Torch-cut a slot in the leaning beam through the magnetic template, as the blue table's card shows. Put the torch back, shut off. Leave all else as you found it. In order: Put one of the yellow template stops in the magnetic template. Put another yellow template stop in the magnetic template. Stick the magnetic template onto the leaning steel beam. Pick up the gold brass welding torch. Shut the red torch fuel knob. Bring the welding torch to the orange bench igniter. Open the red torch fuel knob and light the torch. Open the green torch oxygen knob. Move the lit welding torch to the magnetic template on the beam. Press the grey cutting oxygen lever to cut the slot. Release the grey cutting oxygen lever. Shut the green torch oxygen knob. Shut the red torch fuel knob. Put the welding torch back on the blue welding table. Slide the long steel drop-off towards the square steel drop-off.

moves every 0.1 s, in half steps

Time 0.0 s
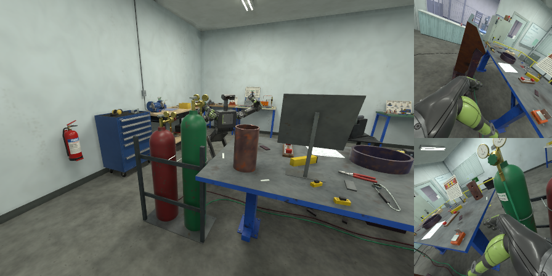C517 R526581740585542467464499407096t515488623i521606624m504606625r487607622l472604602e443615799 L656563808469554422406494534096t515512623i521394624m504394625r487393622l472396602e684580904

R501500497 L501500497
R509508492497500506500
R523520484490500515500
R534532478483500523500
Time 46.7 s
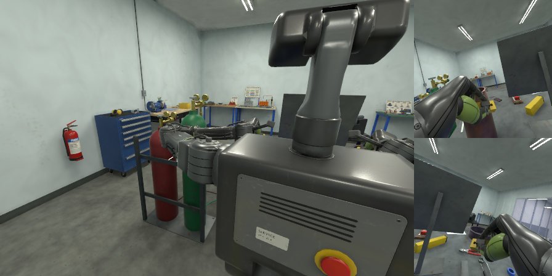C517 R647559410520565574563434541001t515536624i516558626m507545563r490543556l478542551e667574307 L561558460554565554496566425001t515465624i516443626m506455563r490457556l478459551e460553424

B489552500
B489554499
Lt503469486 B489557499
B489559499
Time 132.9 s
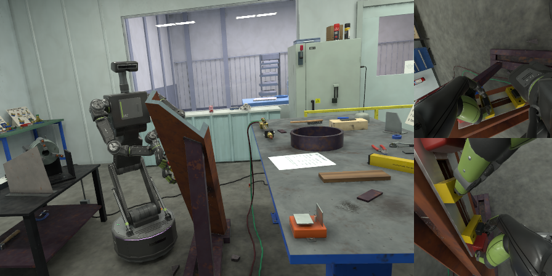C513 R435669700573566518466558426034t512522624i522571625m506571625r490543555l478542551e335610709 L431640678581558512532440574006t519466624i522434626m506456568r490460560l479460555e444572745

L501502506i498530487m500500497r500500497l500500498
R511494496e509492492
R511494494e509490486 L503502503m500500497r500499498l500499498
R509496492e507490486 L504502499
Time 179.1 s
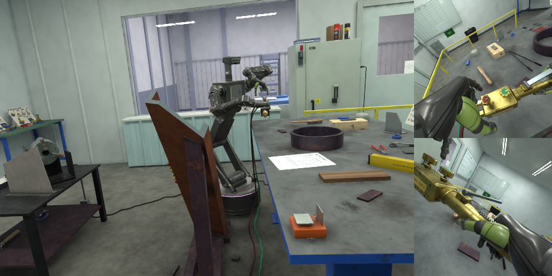C513 R609584774545587519588453508000t588547596i520536612m505528580r492524577l475533604e514573810 L609551829499597478401502512055t515501624i515405626m506457574r490460566l479461560e634506902

hold
R519464521509504502500 L525476513498504500500t500492500i500506500e514486519
R541442540509506502500 L552452522494510501500t500487500i500511500e533466550
R559422555509508502500 L574432523491516504500t500487500i500511500e549468567
R564414560511510504500 L581424515487520507500t500488500i500511500
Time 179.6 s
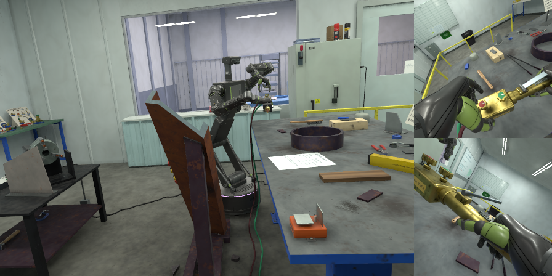C513 R616577781545587518588453507000t588546596i520536612m505528580r492524577l475533604e517571809 L618543831496597475402501519039t515490624i515415626m506457574r490460566l479461560e641500911

R566410557513512503500 L584420502482524510500t500489500i500511500
R563414554515514503500 L580420491480526511500t500491500i500511500
R560416552515514503500 L579420485480528511500t500493499i500508499r500500499l500500499
R561418554515514503500 L574420482478528511500t500499500i500504500r499500500l500501500
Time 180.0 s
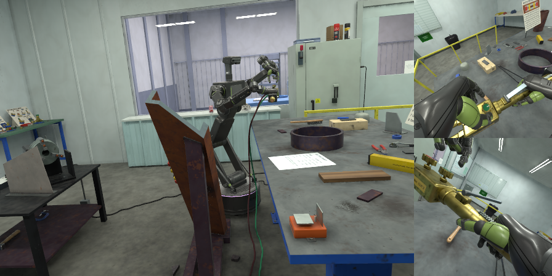C513 R629563791545587518589454501000t588546596i520536612m505528580r492524577l475533604e526564808 L634528830485593465406498535023t515480624i515426626m506457574r490460566l479461560e652502924

R557422553513512501500 L570426481478528511500t500499500i500504499l500501500
R551428548511510502500 L561434481478526511500t501488498i502516497m500500498r500500499l500500499
R543434540509510502500 L551444481480522511500t500499500i499500500m500500501r500500501l500499500
R536442535508510500500 L542450485483520508500i500496501m500500501
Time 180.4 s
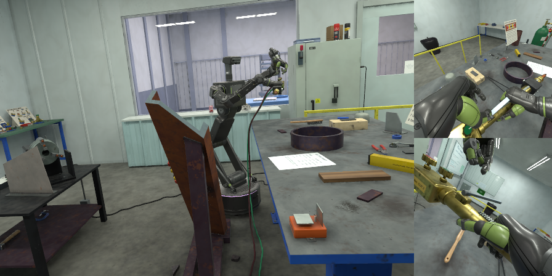C513 R643549803545588518589455496000t588546596i520536612m505528581r492524577l475533604e537557809 L650512824468584456417497555010t516472623i516438624m506457573r490460565l479461559e657507927

R527450529510510500500 L531460491489514504500r500500501
R519458522 L522468497491510504500
R507468513 L509482502
L503492505i499500500
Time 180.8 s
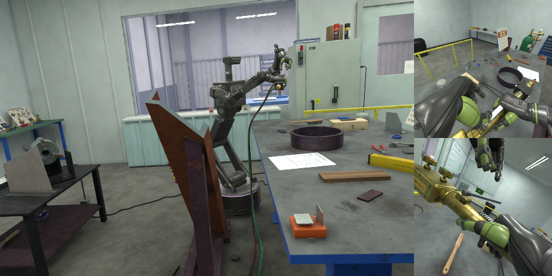C513 R648544807545588517589455494000t588546596i520536612m505528581r492524577l475533604e542553810 L655506822462580453422498562019t515477624i516429626m506457574r490460566l478461560e657508926

hold
R496486501
hold
L497498505
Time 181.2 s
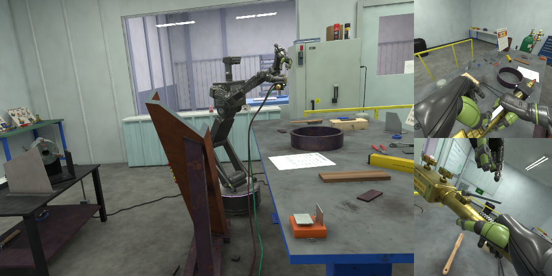C513 R648544807545588517589455493000t588546596i520536612m505528581r492524577l475533604e542553810 L655506822462580453421498562020t515478624i515429626m506457574r490460566l478461560e657508926

L495498505
hold
hold
hold
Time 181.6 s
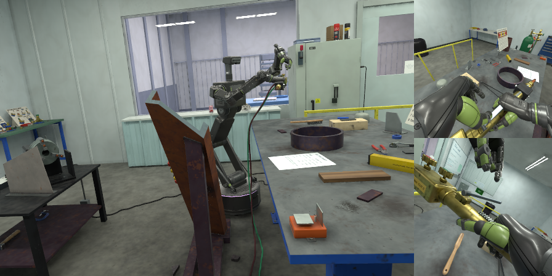C513 R648544807545588517589455494000t588546596i520536612m505528581r492524577l475532604e542553810 L655506822462580453421498562020t515478624i515429626m506457574r490460566l478461560e657508926

hold
hold
hold
hold
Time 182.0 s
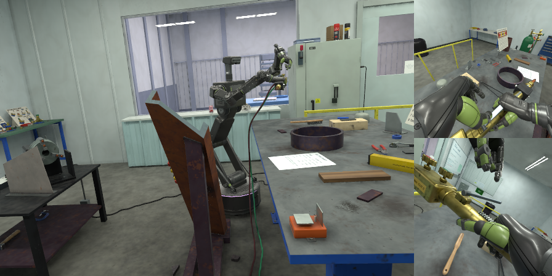C513 R648544807545588517589455494000t588546596i520536612m505528581r492524577l475532604e542553810 L655506822462580453421498562020t515478624i515429626m506457574r490460566l478461560e657508926

hold
hold
B500500496
B499499489
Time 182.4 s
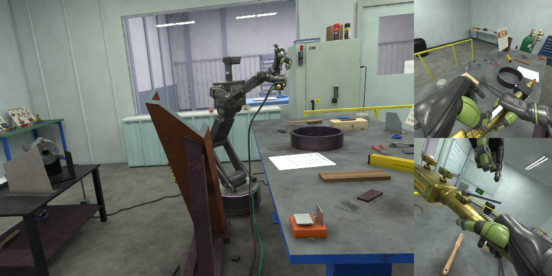C513 R647544807545588517589455493000t588546596i520536612m505528581r492524577l475533604e542553810 L655506822462580453422498562020t515478624i515429626m506457574r490460566l478461560e657508926

B498498480
B497497473
Rl500499499 B497496465
Rl500498499 B496495458
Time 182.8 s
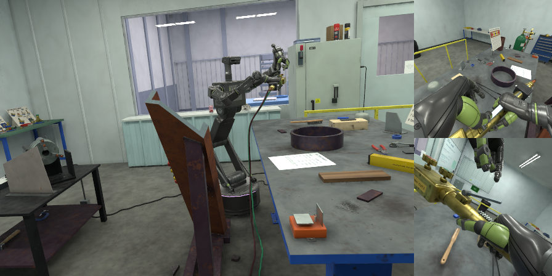C513 R636543799547588513588455486000t588546596i520536612m505528581r492524577l475533604e531553810 L645506814458580456427498568020t515478624i515429626m506457574r490460566l478461560e655508918

Rl500498499 B496495451
Rl501498499 B495495445
Rl501496498 B494494439
B494493434
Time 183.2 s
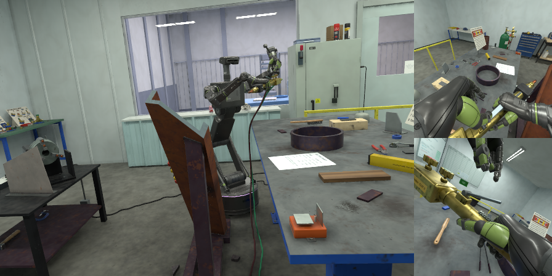C513 R611544786548587506585455471000t588547596i520537612m505528581r492524578l475532603e509553815 L621506799451580464439498579020t515478624i515429626m506457574r490460566l478461560e649508900

B493493429
B493493425
R495486505506502499500 B493492422
B492492420
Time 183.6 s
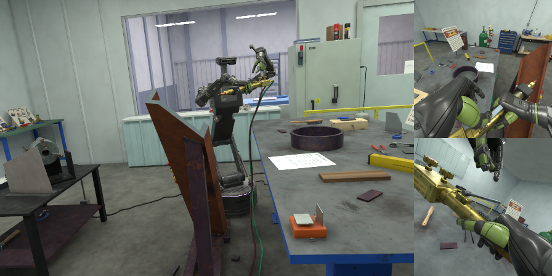C513 R573544776548587495576455453000t588547596i520537612m505528581r492524578l475529602e480553826 L586506786445580476458498591020t515478624i515429626m506457574r490460566l478461560e635508878

R499486504508502498500 B492492417
B492492417
B492492417
R499484506507502496500 B492492417
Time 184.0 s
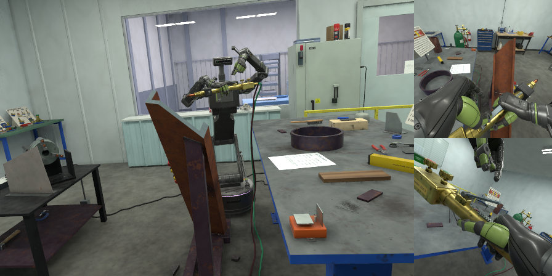C513 R529544774545588483562456436000t586546598i520537612m505528582r492524578l475529601e452553846 L545506781440580490482498598020t515478624i515429626m506457574r490460566l478461560e615508858

Rl502499499 B492492418
Rl502499499 B492492420
Rl502498499 B493493424
R499486506505500493500l500498499 B493493427
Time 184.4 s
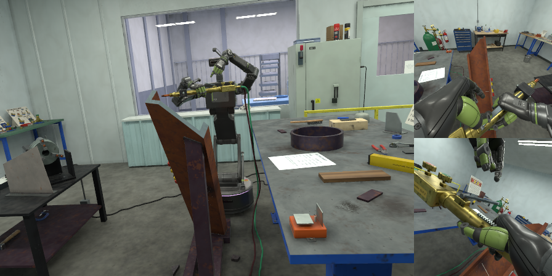C513 R493544782540588474547456424000t584546601i520537612m505528582r492525578l477527600e430552872 L509506785440580503503498600020t515478624i515429626m506457574r490460566l478461560e592508844

R501486506l500498498 B494493433
B494493436
B495495443
Rl502499499 B495495449
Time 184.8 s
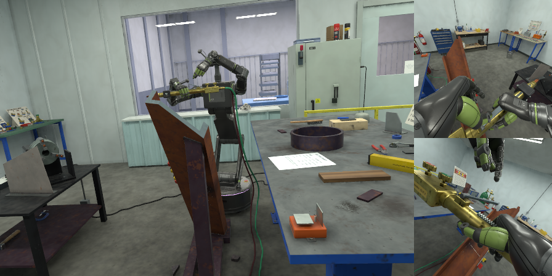C513 R457544797534588465529456415000t584546601i520537612m505528582r492524578l478525598e418553895 L474506797442580516525498597020t515478624i515429626m506457574r490460566l478461560e571508837

Rl501498498 B496495456
B497496463
Rl501498497 B497497470
Rl502498498 B498498477
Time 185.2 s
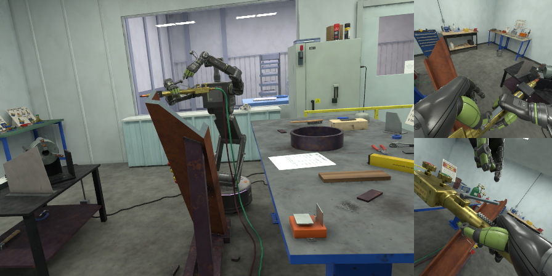C513 R440544809529588462519456412000t584546601i520537612m505528582r492525579l478523596e412553910 L457506807444580523536498593020t515478624i515429626m506457574r490460566l478461560e557508835

Rl502498498 B499499485
hold
Rl502500499 B500498500
Rl502500499 B502494504
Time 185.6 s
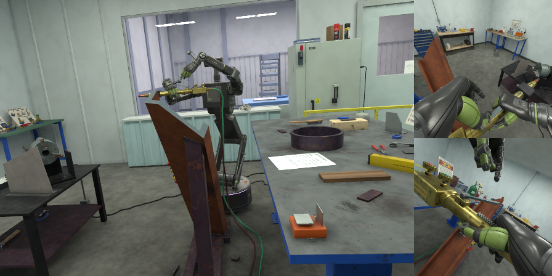C513 R436544811528588461517456412000t584546601i520537612m505528582r492524579l479522595e411552914 L453506809445580525539498592020t515478624i515429626m506457574r490460566l478461560e554508834

Rl502499499 B504489507
Rl502499498 B506484509
L493498508 B507478512
R491486508500500490500l503499497 B509473515
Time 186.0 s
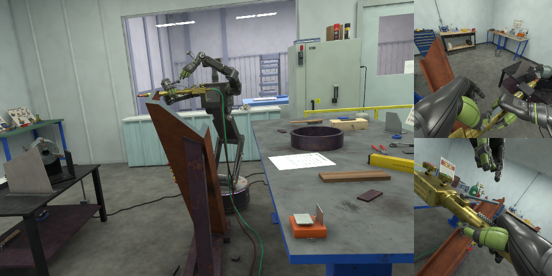C513 R434544810529588462519456412000t584546601i520537612m505528582r492525579l480522593e405552912 L451506808444579523536498593020t515478624i515429626m506457574r490460566l478461560e550508837

B511470518
R500484508 B513465520
B514461522
B515457525
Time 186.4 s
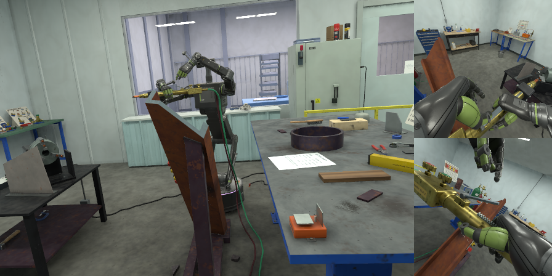C513 R427543809531588463524455414000t584546601i520537612m505528582r492525579l481521592e392553908 L444506807443580520531498595020t515478624i515429626m506457574r490460566l478461560e541508841

B517454527
B519450529
B520446531
B521443533
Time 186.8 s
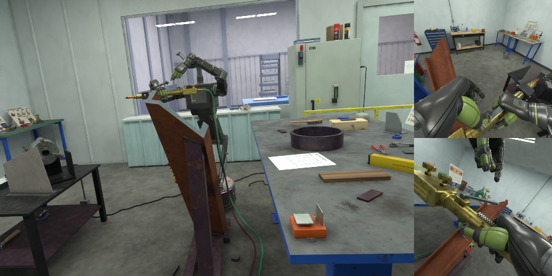C513 R415543804534588466532456416000t584546601i520537612m505528582r492525579l481521592e373553900 L432506804441580515522498597020t515478624i515429626m506457574r490460566l478461560e527508847

B522441534
B522440535
B523438536
B524436537
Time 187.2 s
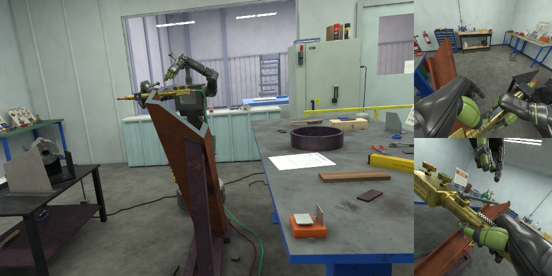C513 R402544798538588470541455420000t584546601i520537612m505528582r492525579l481521592e350553889 L419506799440580508512498599020t515478624i515429626m506457574r490460566l478461560e509508852

B525434538
B525435538
R497486505504500491500 B525433539
B525433539
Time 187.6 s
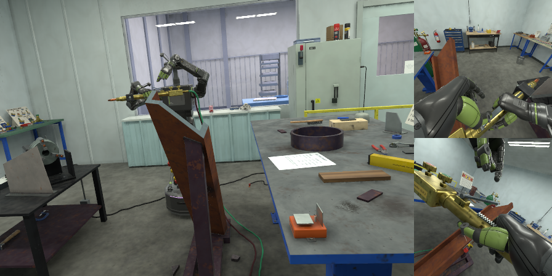C513 R390544789541588475550455425000t584546601i520537612m505528582r492525579l481521592e327553874 L406506793440580501500498600020t515478624i515429626m506457574r490460566l478461560e489508855

R499484506504500491500 B525433539
R499484506 B525434538
B525436537
B524438536
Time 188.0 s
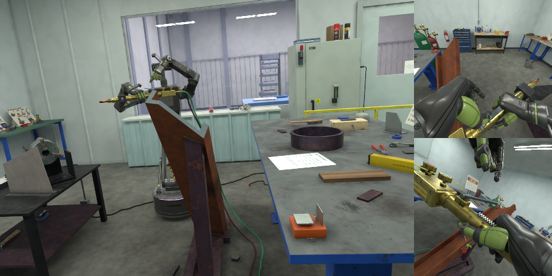C513 R378544779544587480558455432000t584546601i520537612m505528582r492525579l481521592e306553856 L394506785440580494488498599020t515478624i515429626m506457574r490460566l478461560e469508856

B522440535
B522441534
B521444532
Rl502499498 B520447531
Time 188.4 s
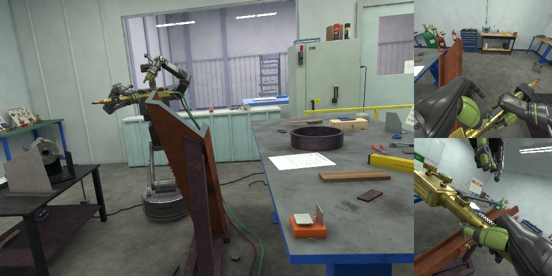C513 R370544770546587484564455437000t584546601i520537612m505528582r492525579l481521592e289553838 L385506777441580489480498598020t515478624i515429626m506457574r490460566l478461560e452508855

Rl503498497 B518450529
R499484504507498492500 B517454527
R502484508l503499497 B516457525
B514462522
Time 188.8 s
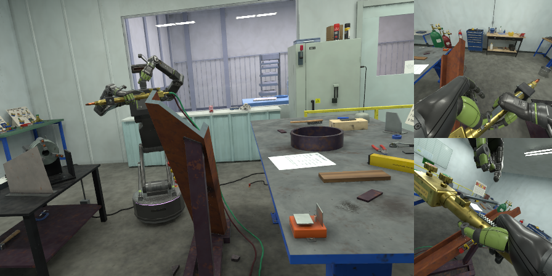C513 R362544760547587488569455444000t583546601i520537612m505528582r492524579l482520589e277553822 L376506768442580483470498595020t515478624i515429626m506457574r490460566l478461560e438508853

B512466519
B510470517
B509475515
B507480512
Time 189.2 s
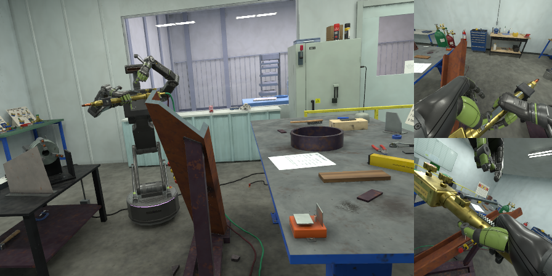C513 R358544754548587491572455448000t583546601i520537612m505528582r492524579l483520588e270553812 L372506763443580480465498594020t515478624i515429626m506457574r490460566l478461560e429508851

B506484510
B504489506
B502494503
hold
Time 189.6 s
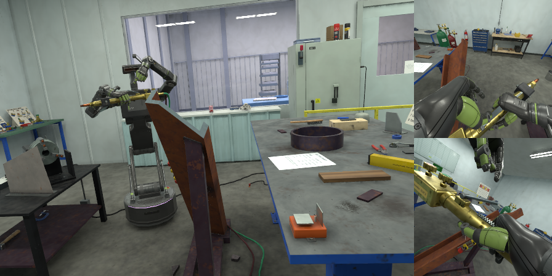C513 R357544751548587492573455449000t583546601i520537612m505528582r492524579l483520588e267553808 L370506761443580479463498593020t515478624i515429626m506457574r490460566l478461560e425508850

hold
hold
hold
hold
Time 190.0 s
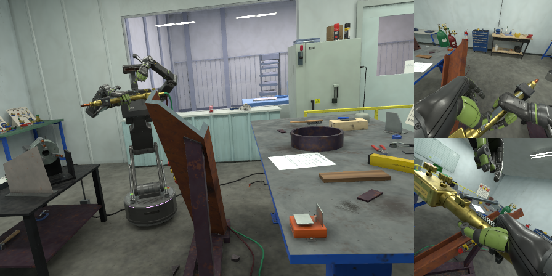C513 R357543752548587492573455449000t583546601i520537612m505528582r492524579l483520588e267553808 L371506762443580479463498593020t515478624i515429626m506457574r490460566l478461560e425508850

R495486503507500496500
hold
hold
hold
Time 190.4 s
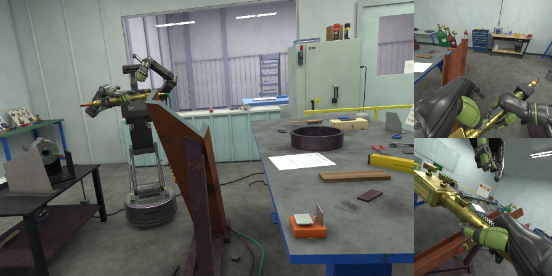C513 R357544752548588492574455449000t583546601i520537612m505528582r492524579l483520588e267553808 L371506761443580479463498593020t515478624i515429626m506457574r490460566l478461560e425508850

hold
R497486505
hold
hold
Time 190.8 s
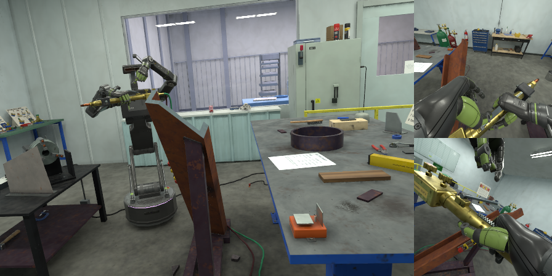C513 R357544752548588492574455449000t583546601i520537612m505528582r492524579l483520588e267553808 L371506761443580479463498593020t515478624i515429626m506457574r490460566l478461560e425508850

hold
hold
hold
hold
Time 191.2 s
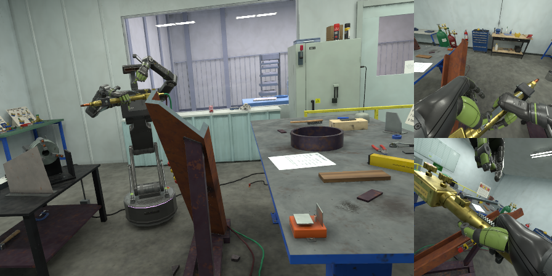C513 R357544752548588492574455449000t583546601i520537612m505528582r492524579l483520588e267553808 L371506761443580479463498593020t515478624i515429626m506457574r490460566l478461560e425508850

hold
hold
hold
hold
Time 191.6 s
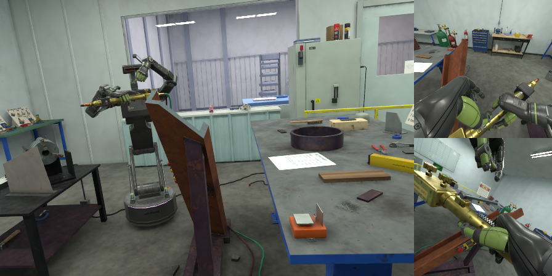C513 R357544752548588492574455449000t583546601i520537612m505528582r492524579l483520588e267553808 L371506761443580479463498593020t515478624i515429626m506457574r490460566l478461560e425508850

hold
hold
hold
hold
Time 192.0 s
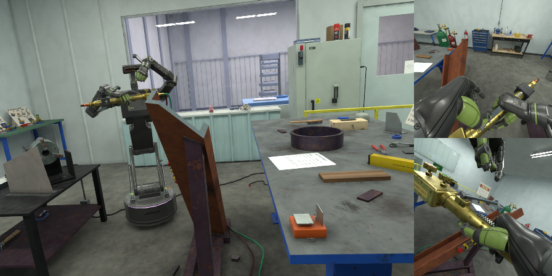C513 R357544752548588492574455449000t583546601i520537612m505528582r492524579l483520588e267553808 L371506761443580479463498593020t515478624i515429626m506457574r490460566l478461560e425508850

hold
hold
hold
hold
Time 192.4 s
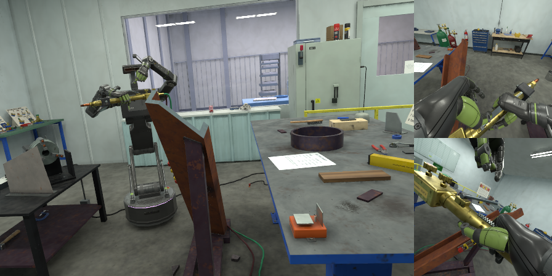C513 R357544752548588492574455449000t583546601i520537612m505528582r492524579l483520588e267553808 L371506761443580479463498593020t515478624i515429626m506457574r490460566l478461560e425508850

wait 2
B501499500
B504498501
B507496501
B509495502
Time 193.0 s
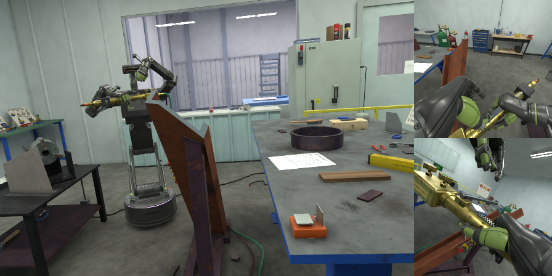C513 R357544751548588492574455450000t583546601i520537612m505528582r492524579l483520588e267553806 L371505761443580479463499593020t515478624i515429626m506457574r490460566l478461560e425508849

R494488501 B511493502
B515491503
B517490504
B520489504
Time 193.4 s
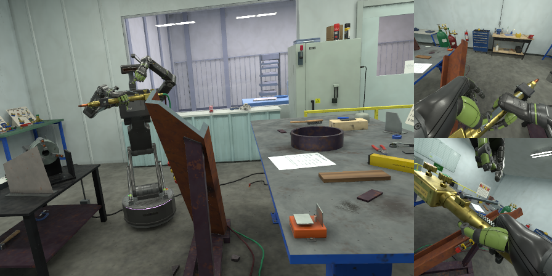C513 R356544744548588492574455450000t583546601i520537612m505528582r492524579l483520588e266553799 L370506754444580478462498593020t515478624i515429626m506457574r490460566l478461560e423508843

B522487504
B524485505
B527484506
B530483506
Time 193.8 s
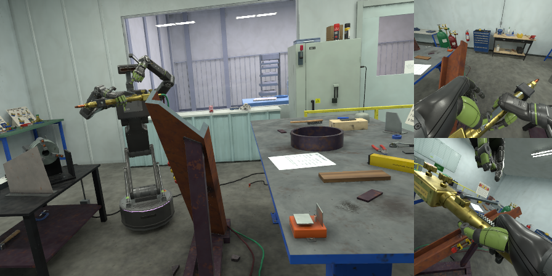C513 R355544733548588493575455451000t583546601i520537612m505528582r492524579l483520588e264553786 L369506743444580477461498592020t515478624i515429626m506457574r490460566l478461560e420508833

B531482506
B534480507
B536479507
B538478508
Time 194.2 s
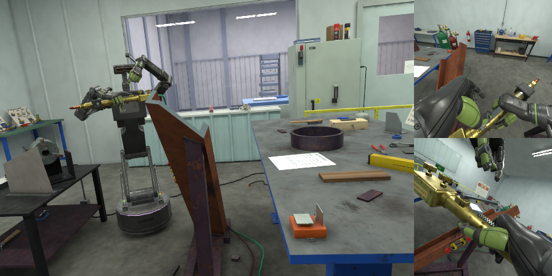C513 R354544717548588494576455453000t583546601i520537612m505528582r492524579l483520588e262553768 L367506727444580476459498591020t515478624i515429626m506457574r490460566l478461560e417508818

B540477508
B541475508
B544474509
B546473510
